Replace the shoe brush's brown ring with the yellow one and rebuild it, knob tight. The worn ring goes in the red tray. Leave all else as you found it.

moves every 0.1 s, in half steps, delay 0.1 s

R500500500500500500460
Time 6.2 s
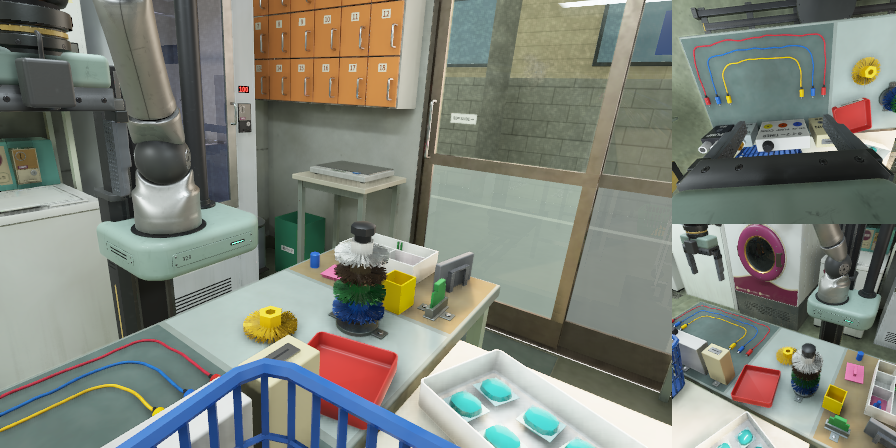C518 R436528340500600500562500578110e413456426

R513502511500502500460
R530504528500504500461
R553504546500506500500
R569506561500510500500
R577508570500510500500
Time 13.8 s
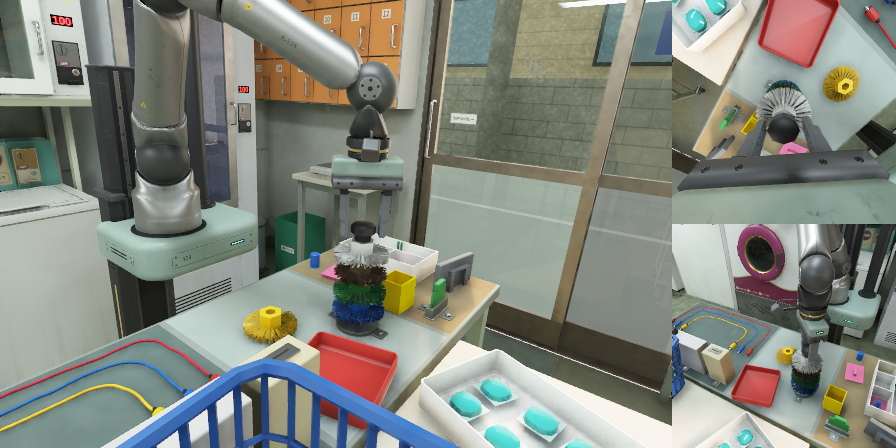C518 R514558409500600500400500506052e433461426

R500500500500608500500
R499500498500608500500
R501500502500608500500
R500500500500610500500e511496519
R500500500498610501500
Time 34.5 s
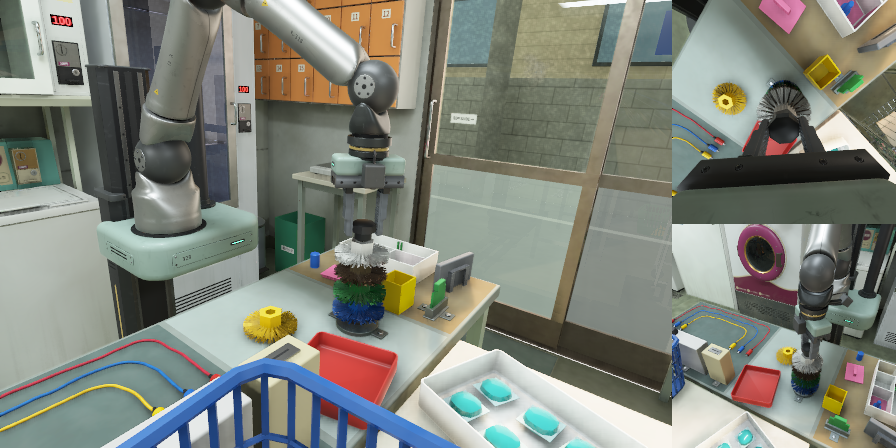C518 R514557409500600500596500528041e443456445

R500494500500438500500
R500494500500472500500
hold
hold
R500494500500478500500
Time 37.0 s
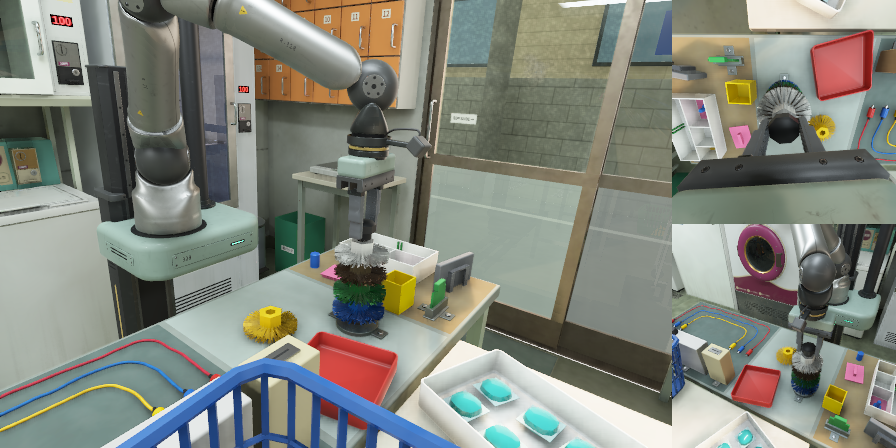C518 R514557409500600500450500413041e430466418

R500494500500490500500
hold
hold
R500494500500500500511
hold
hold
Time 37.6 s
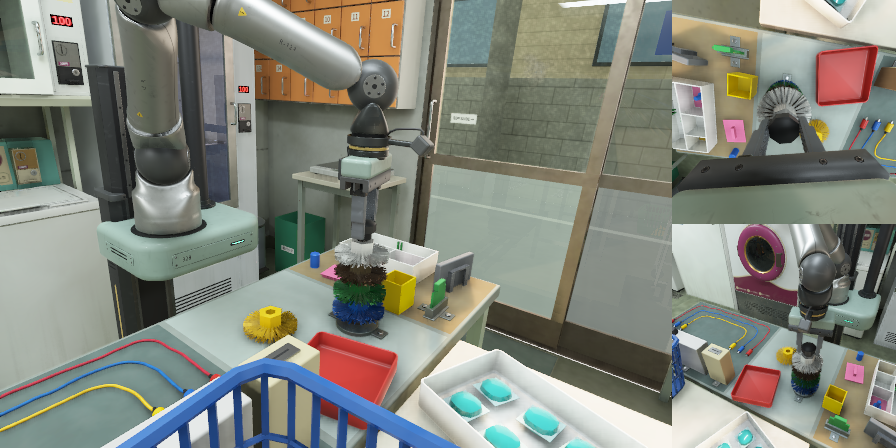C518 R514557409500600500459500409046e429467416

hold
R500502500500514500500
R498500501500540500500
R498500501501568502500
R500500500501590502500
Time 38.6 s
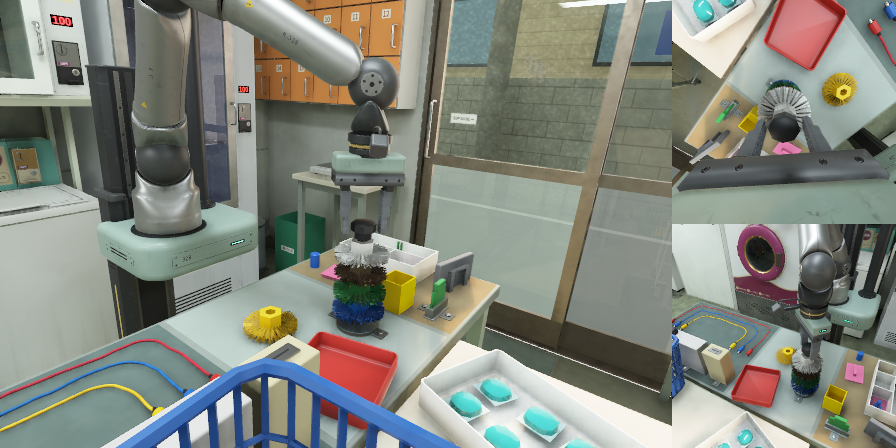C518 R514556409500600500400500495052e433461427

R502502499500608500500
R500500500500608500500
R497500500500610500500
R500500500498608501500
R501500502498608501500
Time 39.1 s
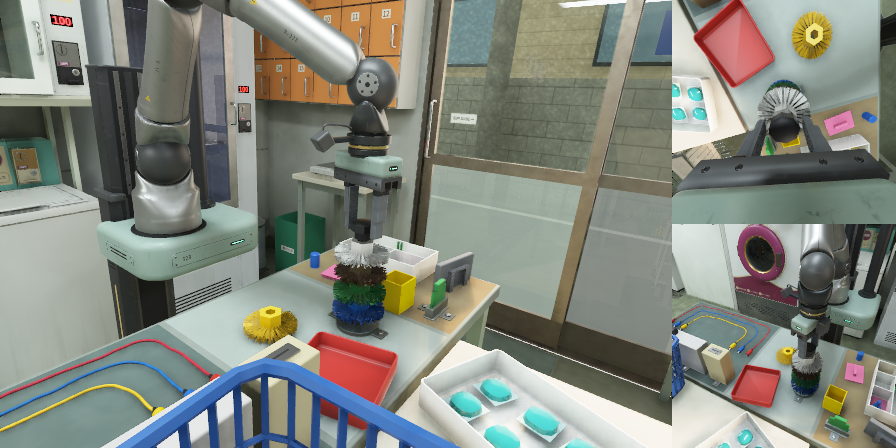C518 R514556409500600500445500584052e437458434

R500500500500608500500
R499500498500610500500
R500500500500610500500
R501500502500608500500
R500500500500608500500e508498511
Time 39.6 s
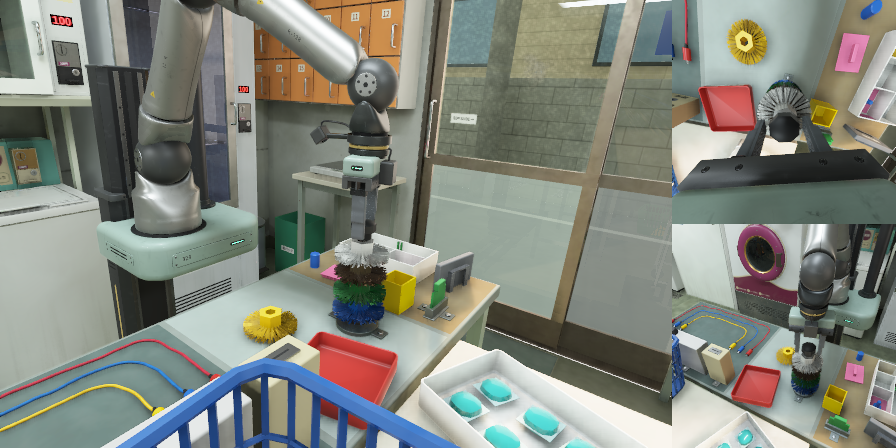C518 R514556409500600500544500590052e440456441

R500500500500608500500
R500502500500610500500
R500502500500610500500
R500500500500608500500
R500498500500610500500
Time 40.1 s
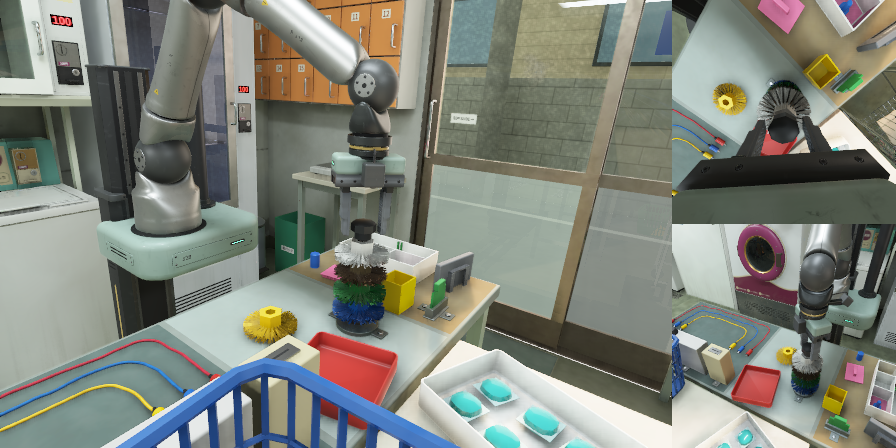C518 R514557409500600500600500507052e443456445

R500500500500610500500
R500500500500608500500
R500500500500608500500
R500500500500610500500
R500502500500610500500
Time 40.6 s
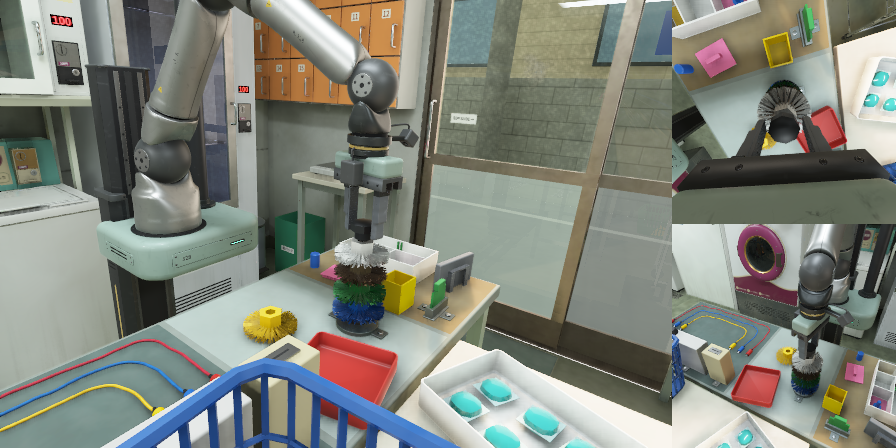C518 R514557409500600500557500418052e446455451

R500500500498608501500
R500500500498598501500
R500500500500580500500
R500500500500552500500
R500500500500522500500
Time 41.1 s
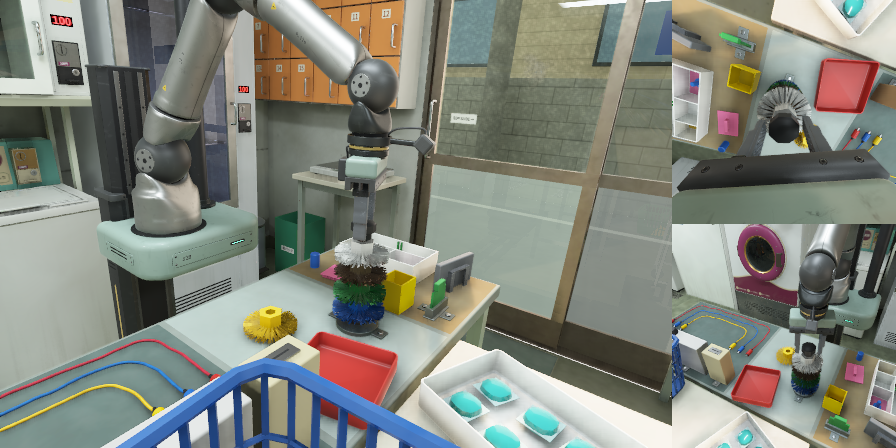C518 R514557409500600500467500405052e449456455

hold
hold
R500500500500500500460
R500500500500500500460
R500500500500500500460
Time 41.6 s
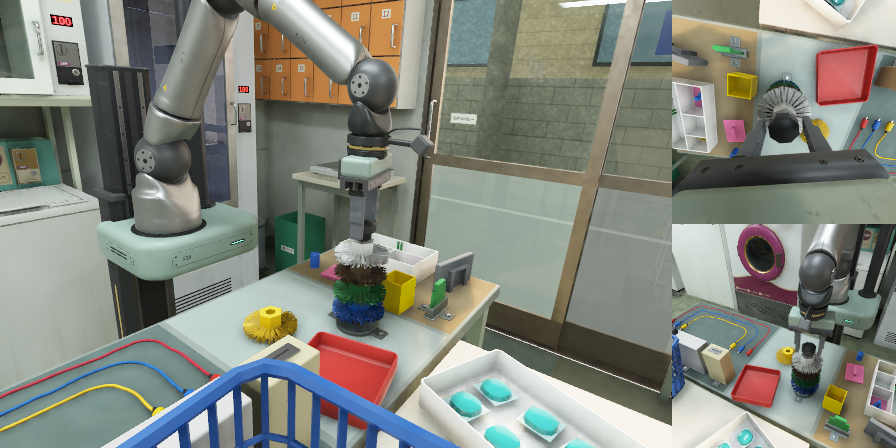C518 R514557409500600500458500409042e449456456

R500500500500500500490
R500500500500482500490e493500490
R500500500500452500490
R500500500500424500500
R500500500500404500500
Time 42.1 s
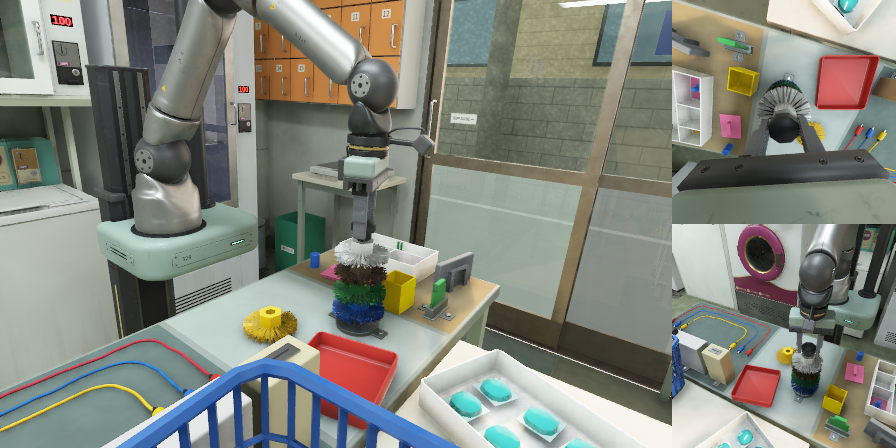C518 R514557409500600500474500403041e448456454

R500498500500394500500
R500498500500392500500
R500498500500392500500
R500498500500390500500
R500498500500390500500
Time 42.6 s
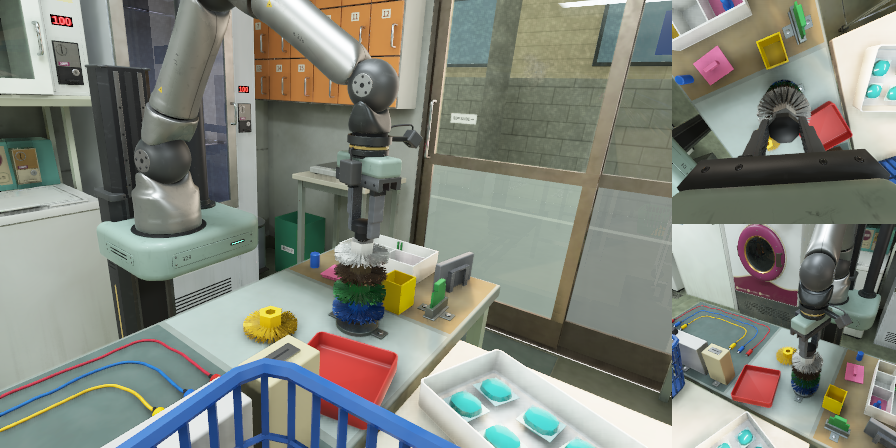C518 R514557409500600500565500424041e445456450

R500496500500392500500
R500496500500390500500
R500496500500390500500
R500496500500400500500
R500496500500412500500
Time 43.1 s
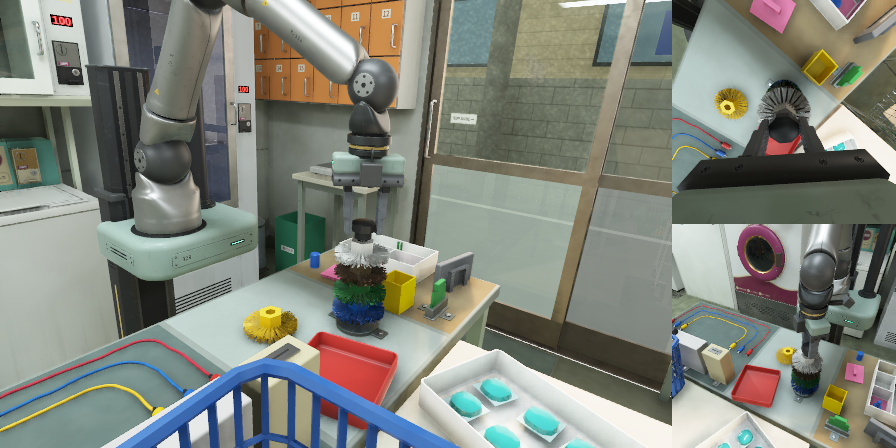C518 R514557409500600500598500518041e443456446

R500496500500438500500
R500496500500472500500
hold
hold
R500496500500478500500e495500489
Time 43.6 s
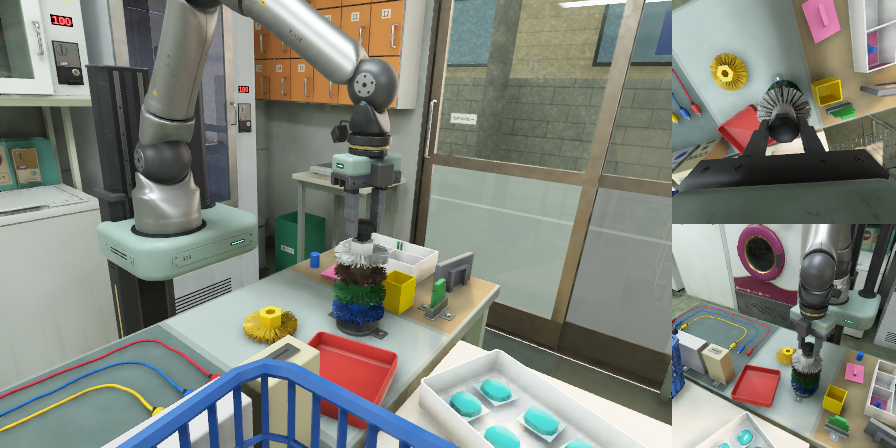C518 R514556409500600500580500561041e441456444

R500496500500452500500
R500496500500424500500
R500496500500404500500
R500496500500396500500
R500496500500394500500
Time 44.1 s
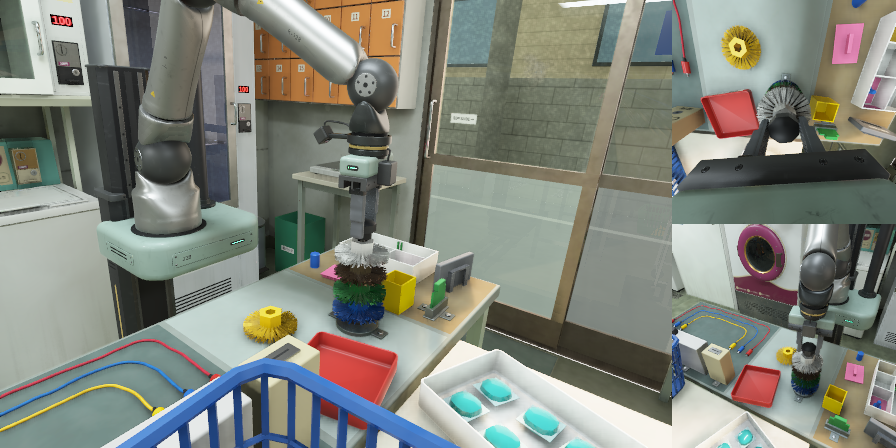C518 R514556409500600500537500593041e440456440

R500496500500394500500
R500496500500394500500
R500496500500394500500
R500496500500396500500
R500496500500396500500e486510471
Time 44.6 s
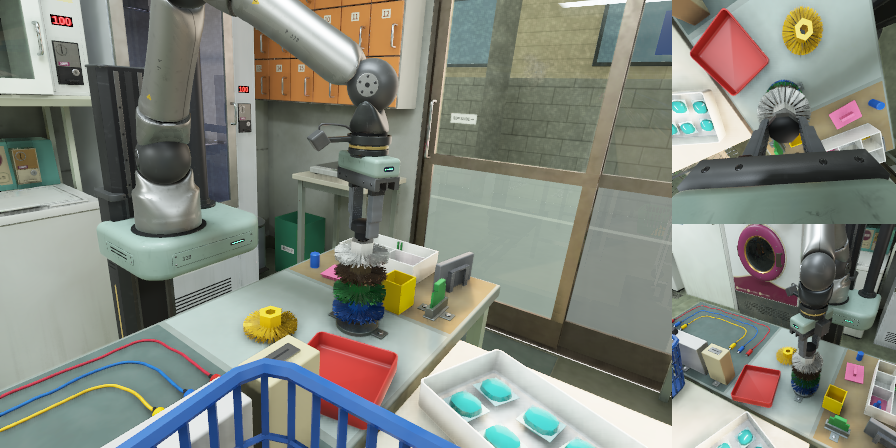C518 R514556409500600500442500581041e437458434

R500496500500394500500
R500496500500394500500
R500496500500394500500
R500496500500394500500
R500496500500394500500
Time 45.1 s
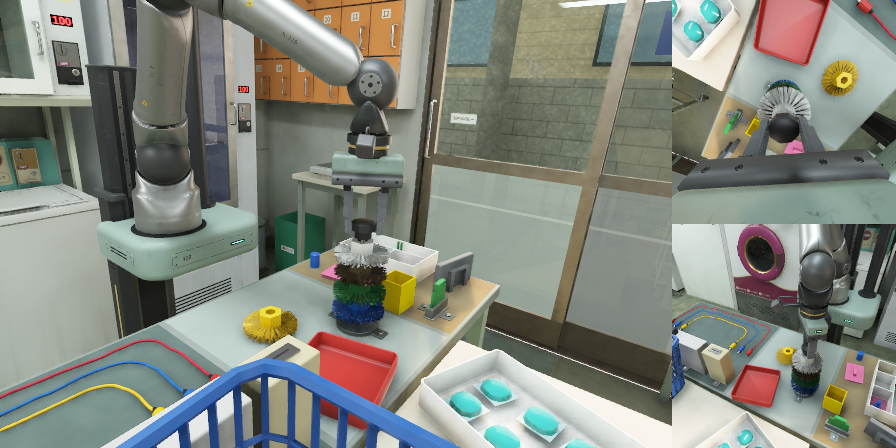C518 R514556409500600500400500494041e433461426

R500496500500394500500
R500496500500398500500
R500496500500416500500
R500496500500440500500e490516475
R500496500500468500500
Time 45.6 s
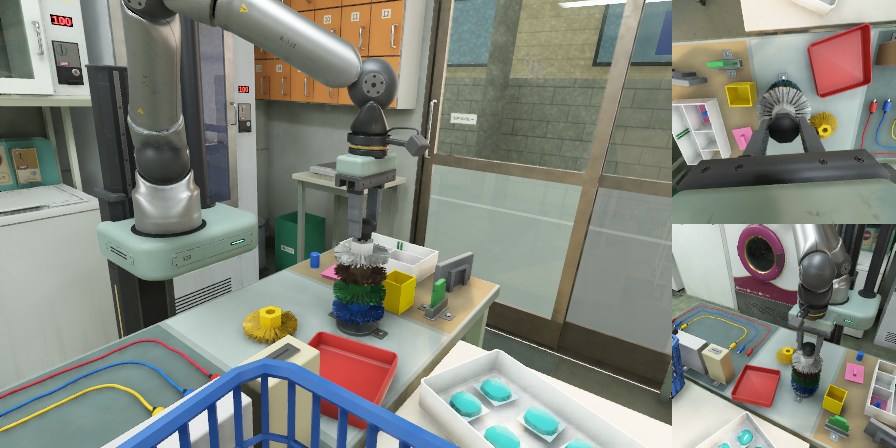C518 R514556409500600500446500416041e430465418

hold
R500496500500498500500
hold
hold
R500496500500500500511
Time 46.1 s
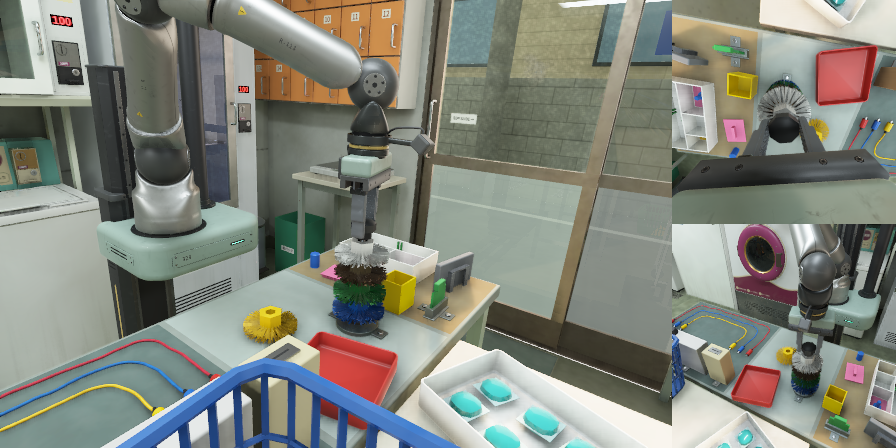C518 R514556409500600500459500409041e429466416

hold
hold
hold
R500500500500506500500
R500500500500534500500
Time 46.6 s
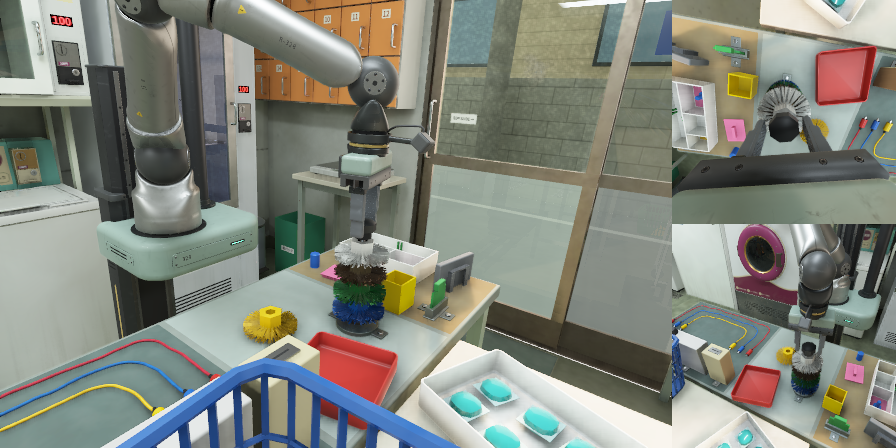C518 R514556409500600500458500409052e429466416

R500502500500566500500
R500502500500590500500
R500500500500602500500
R498500501500606500500
R500500500500608500500
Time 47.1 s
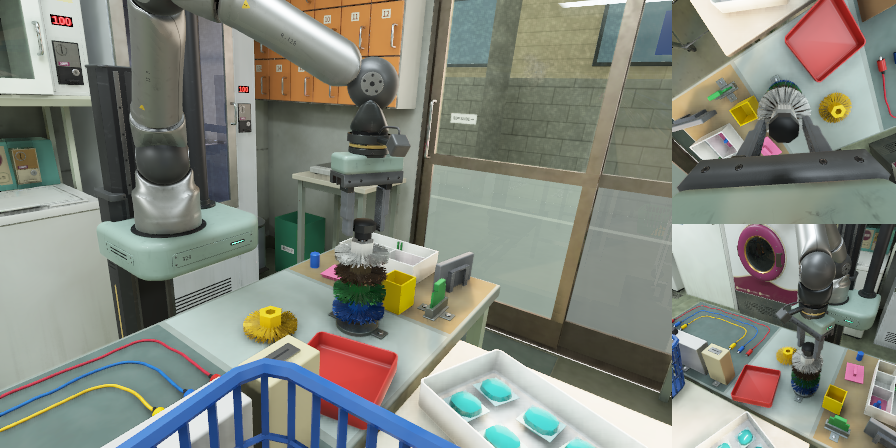C518 R514556409500600500408500461052e431462423

R500500500500610500500
R500500500501610502500
R500500500501608502500
R500500500498608501500
R500500500498608501500
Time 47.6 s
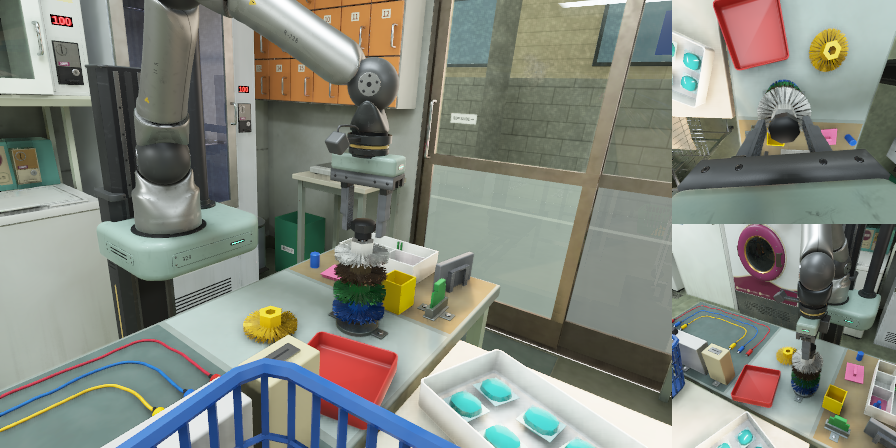C518 R514556409500600500420500560052e435459432

R500500500500610500500
R500500500500610500500
R500502500500608500500e509496516
R500502500500608500500
R499500498500608500500
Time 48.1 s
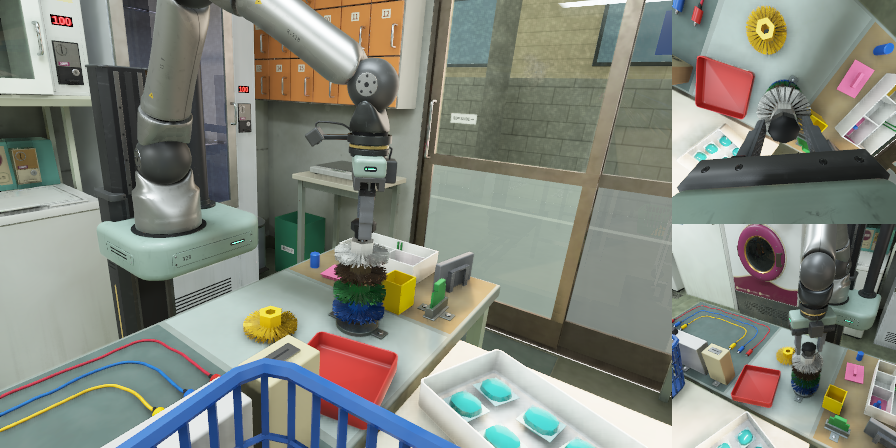C518 R514556409500600500501500600052e439457438

R501500502500610500500
R500500500500608500500
R500500500500596500500
R500500500500580500500
R500502500500546500500
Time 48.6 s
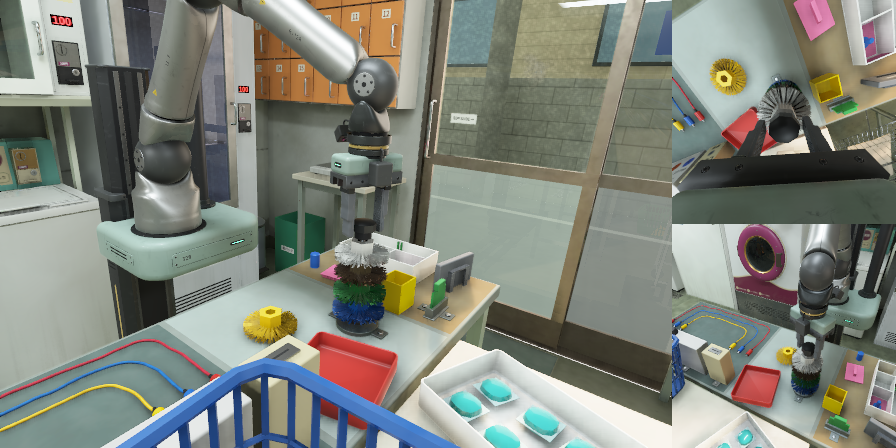C518 R514556409500600500588500547052e441456444

R500500500500514500500
R500500500500502500500
R500500500500500500460
R500500500500500500460
R500500500500500500460
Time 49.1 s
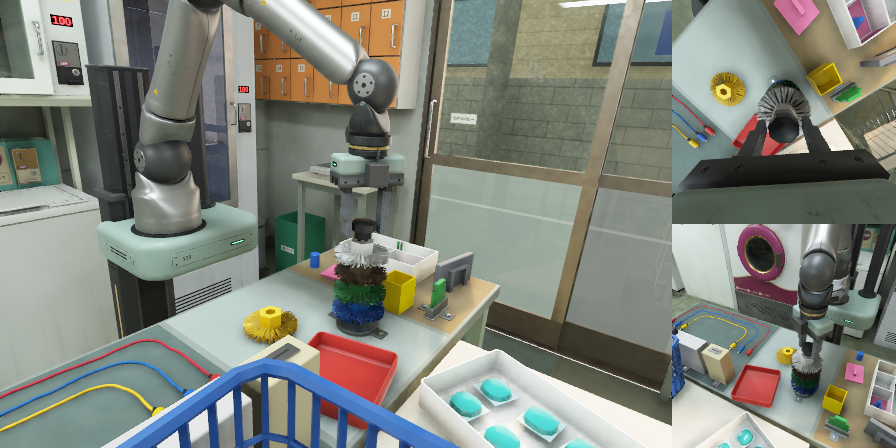C518 R514557409500600500594500535042e442456445

R500500500500500500490
R500500500500494500490
R500500500500468500490
R500498500500438500500
R500498500500412500500
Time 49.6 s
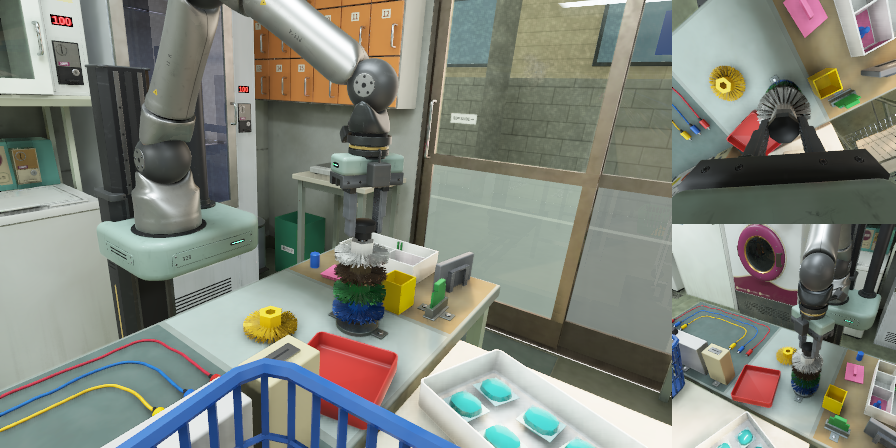C518 R514557409500600500587500550041e442456444

R500498500500398500500
R500498500500392500500
R500498500500392500500e486504473
R500496500500390500500
R499498498500390500500
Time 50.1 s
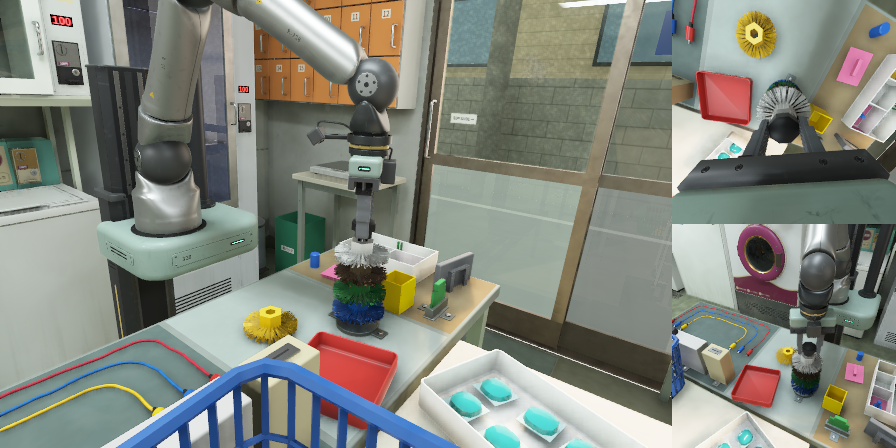C518 R514556409500600500507500600041e439457439

R500498500500392500500
R500500500500392500500
R500500500500392500500
R500498500500394500500
R500498500500404500500
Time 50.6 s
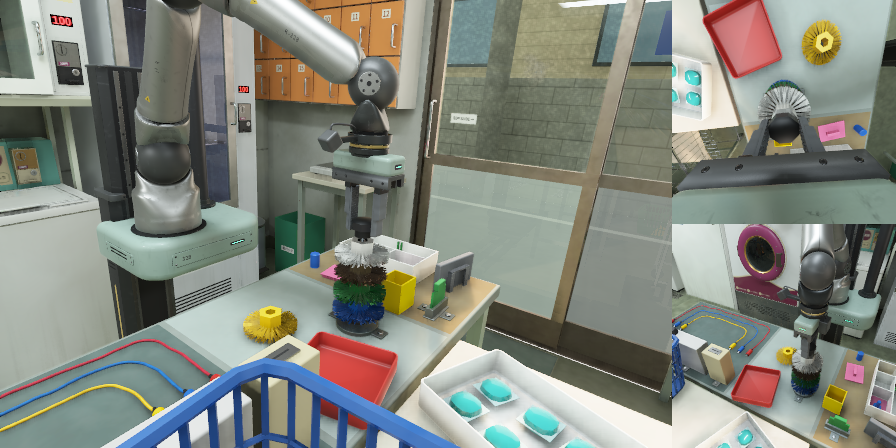C518 R514556409500600500418500557041e436458433

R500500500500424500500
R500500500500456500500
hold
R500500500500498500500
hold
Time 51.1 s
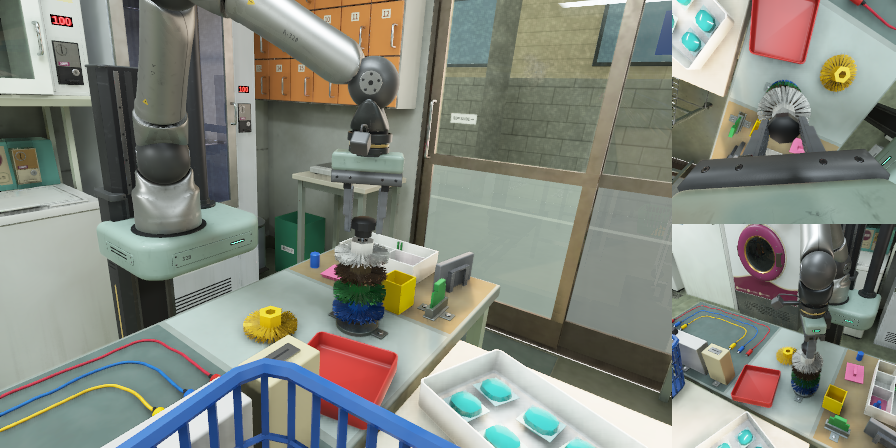C518 R514556409500600500401500514041e434459429

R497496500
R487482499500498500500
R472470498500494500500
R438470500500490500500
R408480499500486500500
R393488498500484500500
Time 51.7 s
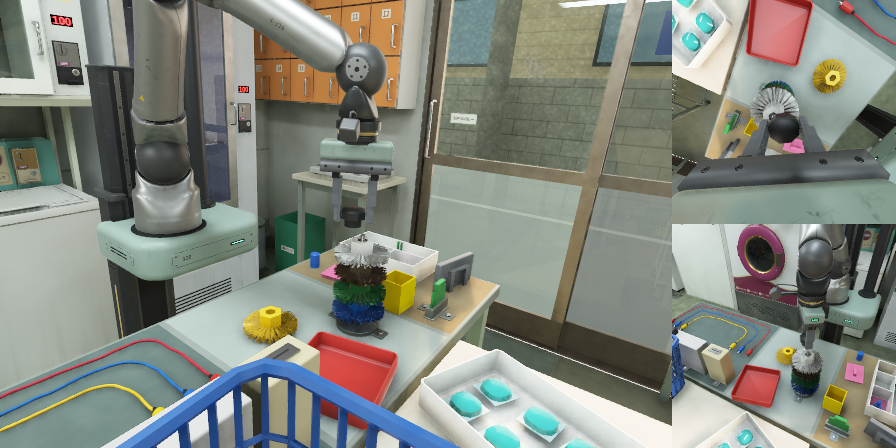C518 R507551409500600500400500509042e428455433

R391498499501484502500
R394510500501482502490
R393518498501482502490
R397530497500484500490
R400542498500484500500
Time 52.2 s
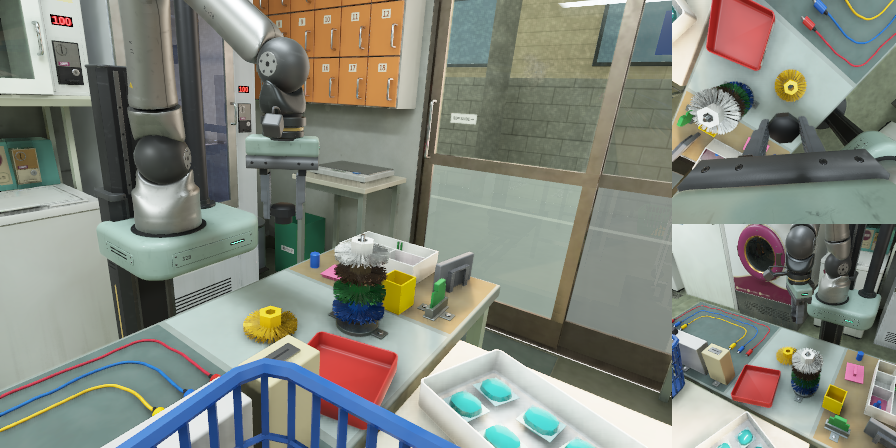C518 R478551408500600500400500493041e413446451

R410558498501484502500
R421572500501484502500
R436584499500482500500e482510451
R447592499500482500500
R463600497498484501500
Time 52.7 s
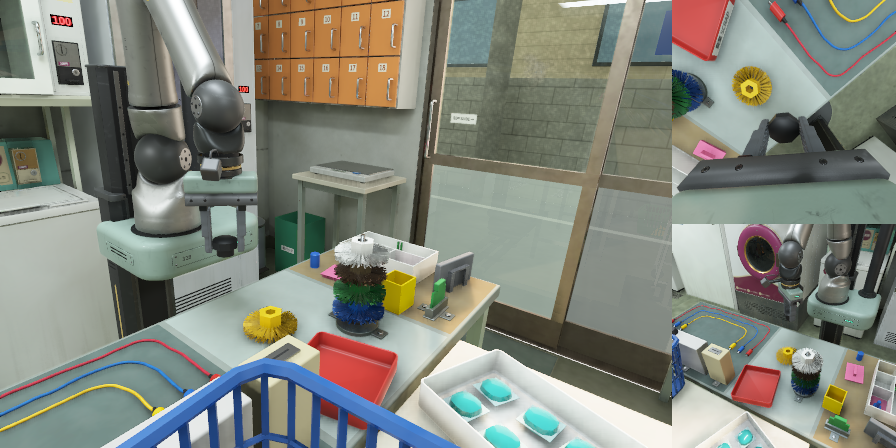C518 R454569408500600501403500477041e409446452

R477602499498484501500
R487592502500486500500
R494578502499488498500
R498556501
R498534501498498501500
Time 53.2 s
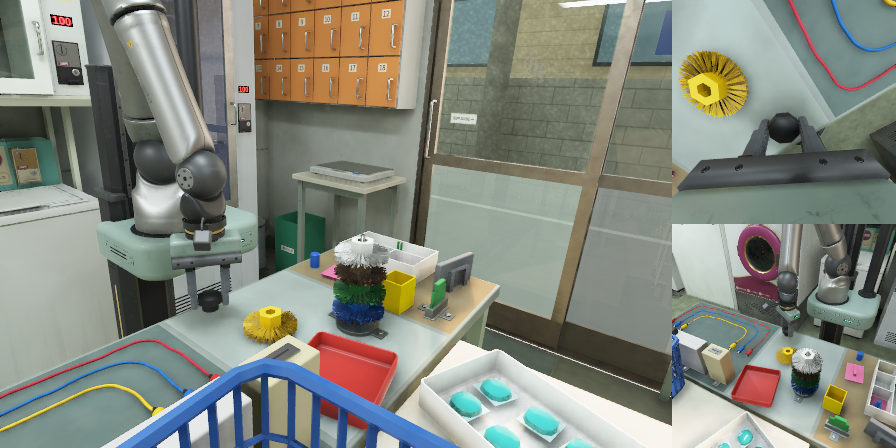C518 R448595408500600501407500464041e411455428

R500514500
R500504500
hold
hold
R500500500500500500512
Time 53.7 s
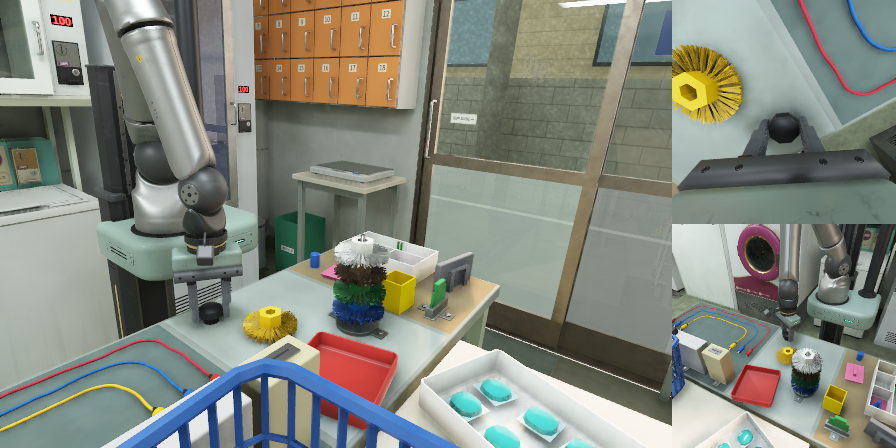C518 R448599408500600500407500463041e415458424

hold
hold
R500500500
R499486498500498500500
R499460498
R502430499500494500500
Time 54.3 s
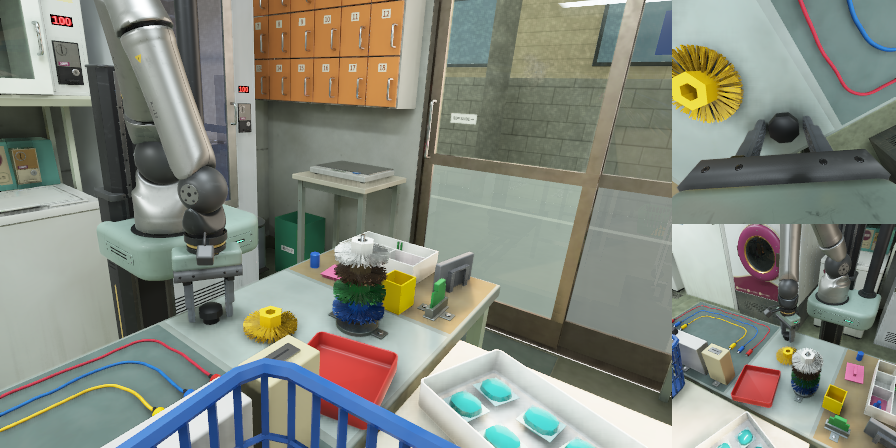C518 R448598408500600500407500462053e414457425

R510408500500488500500
R522398499500484500500
R534396500500482500500
R550402501502482499500
R566414502502482499500
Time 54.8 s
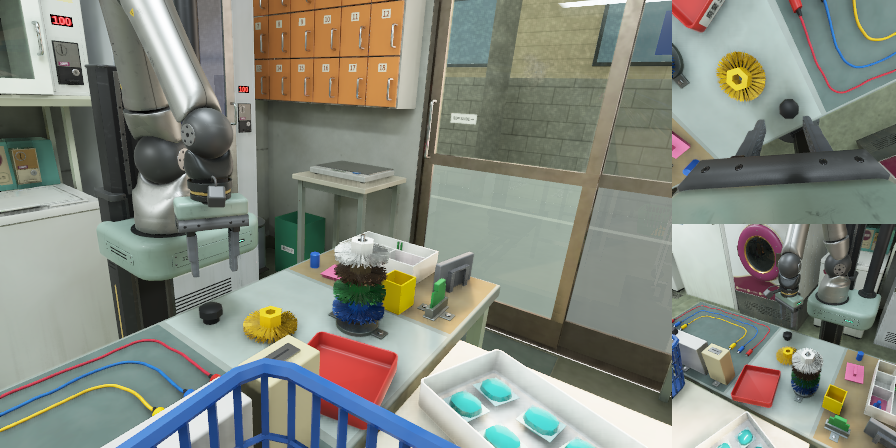C518 R452574408500600499412499452053e406447447

R580428502503482500500
R593440500500482500500
R602456501500482500500
R606470503500482500500
R609482501502482499500
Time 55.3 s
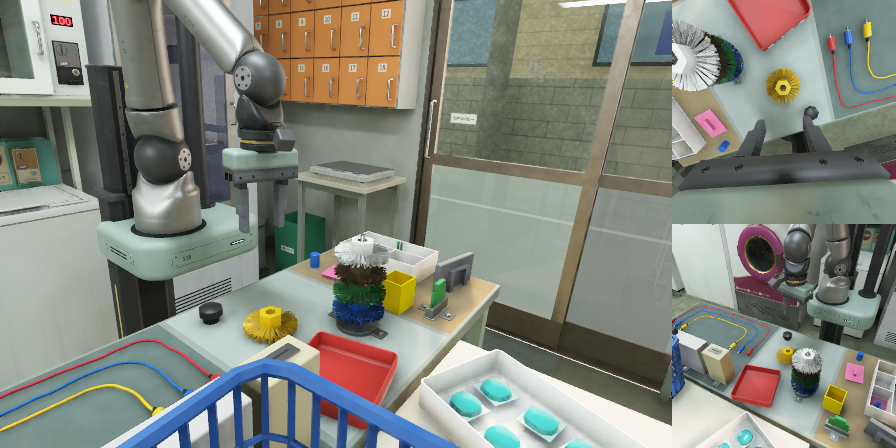C518 R474555408500600500421500438053e409447447

R612492501502482499500
R612500501500484500500
R610508502499484498500
R592520501499484498500
R562536500500488500500
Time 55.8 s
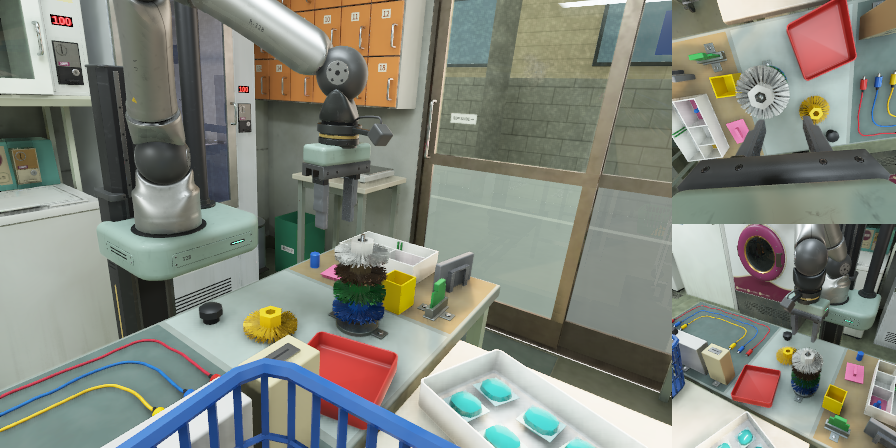C518 R505553409500600500433500426053e424458427

R536542502499492498500
R514540499
R500528500
hold
R500502500
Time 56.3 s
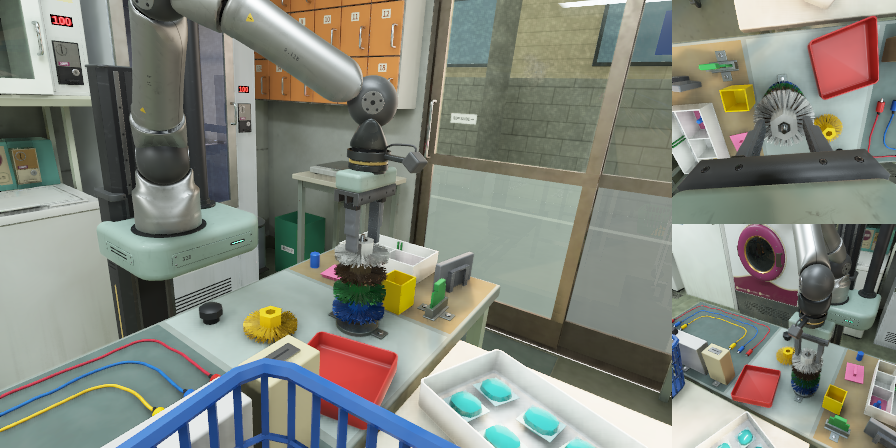C518 R514563409500600500438500422053e433465420

hold
R500500500
R500498500500500500460
R500500500500500500460
R500486500500498500460
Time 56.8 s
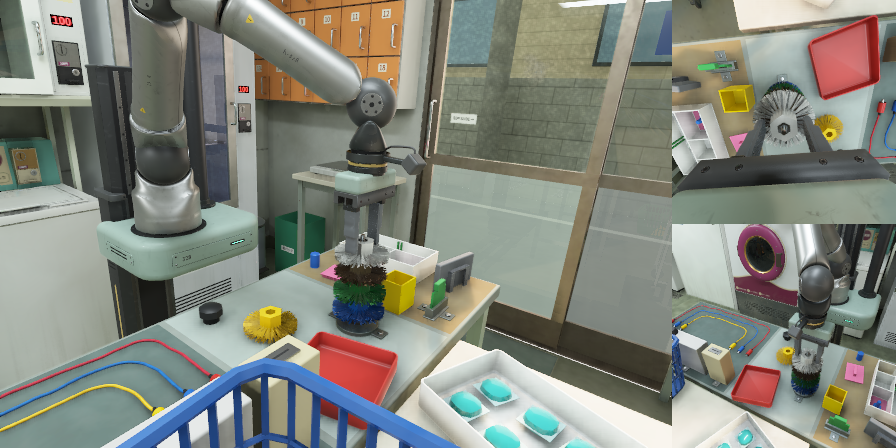C518 R514563409500600500438500422042e433465420

R500462500
R497438502500502500500
R494428505500506500500
R478436521501508502500
R454458543501512502500
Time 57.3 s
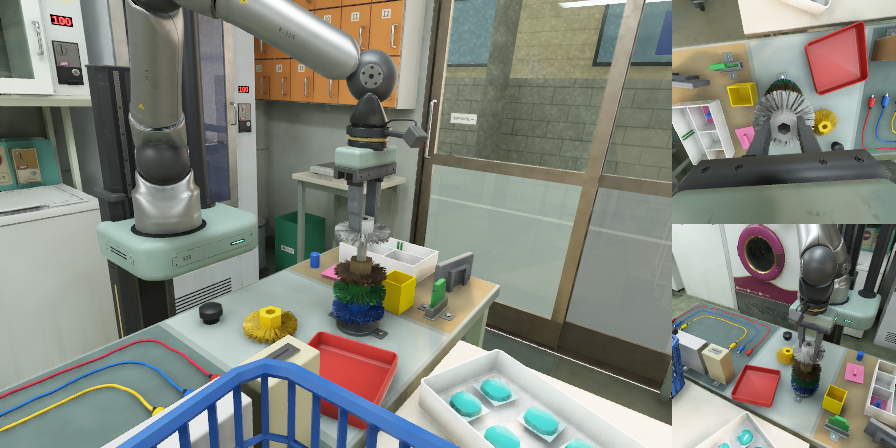C518 R513551410500600500437500423035e430461424

R436490561500516500500
R427520567500520500500
R434548559501520502500
R446572549501520502500
R460590536500520500500
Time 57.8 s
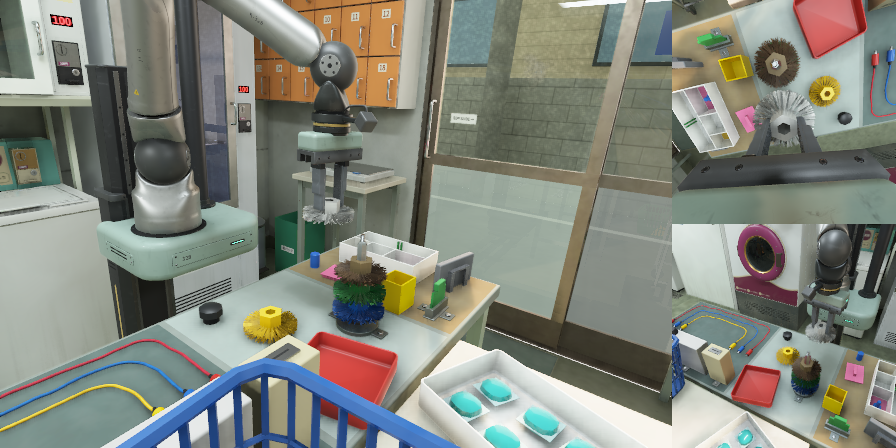C518 R497551424500600500425500433035e419450441

R473600527500520500500
R481604518500520500500
R487606512500520500500
R491600509500518500500
R496588505500516500500
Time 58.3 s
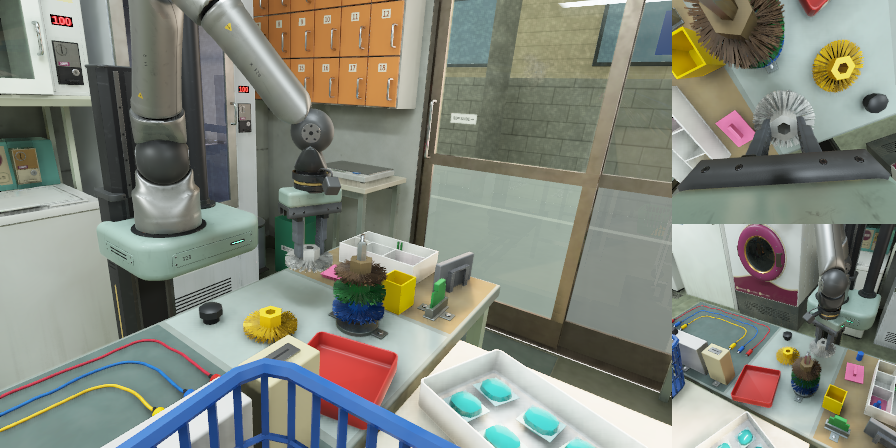C518 R490579431500600500414500449035e428455434

R498568501500512500500
R500544500
R500522500
hold
hold
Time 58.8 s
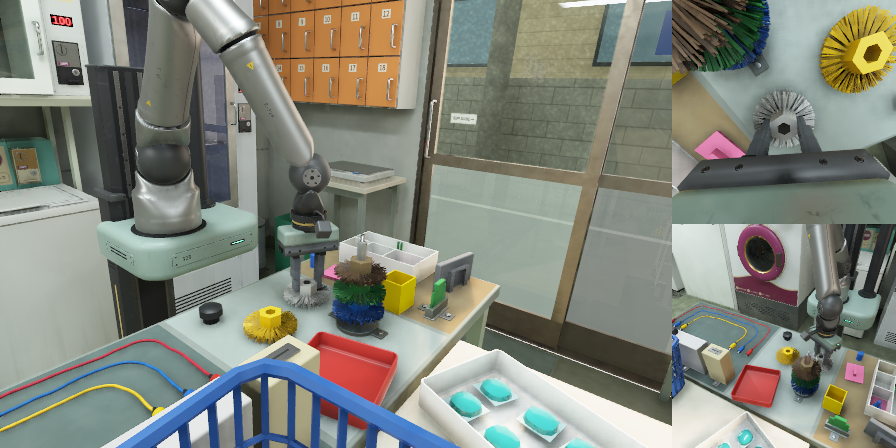C518 R489595432500600500410500457035e439462428

hold
R500502500500500500517
hold
hold
hold
R500486500
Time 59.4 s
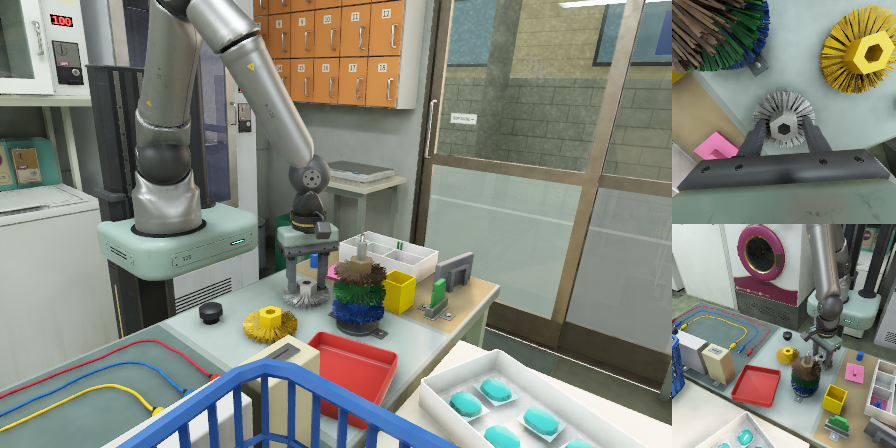C518 R489596432500600500410500457052e439462428

R500464500
R500438497499494498500
R504416495500486500500
R507402493500480500500
R512400489500478500500
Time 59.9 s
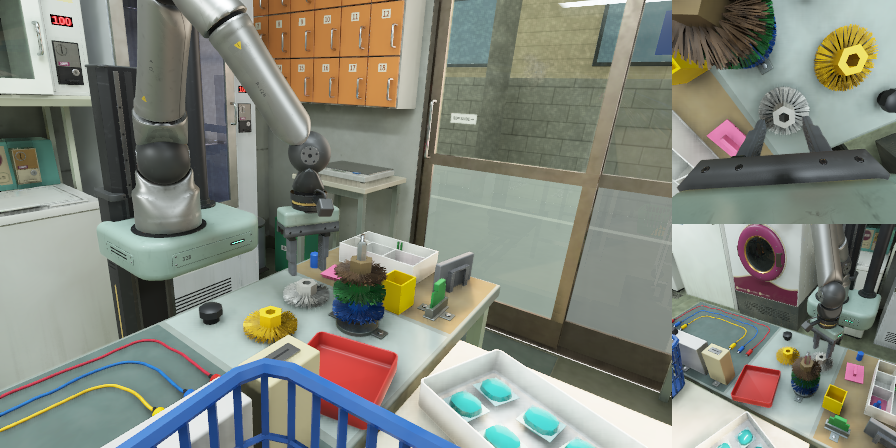C518 R490583431500600500412500452052e430456433

R522404482500478500500
R533410471501478502500
R544422458501480502500
R558440446500480500500
R567464439500478500500
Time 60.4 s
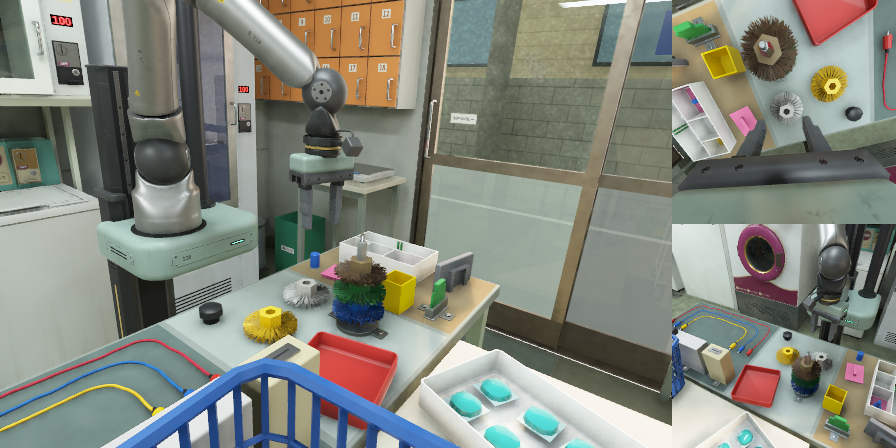C518 R497558425500600500424500435052e421451438

R571488434500478500500
R562514443500482500500
R541536461500486500500
R522556479500490500500
R509574491
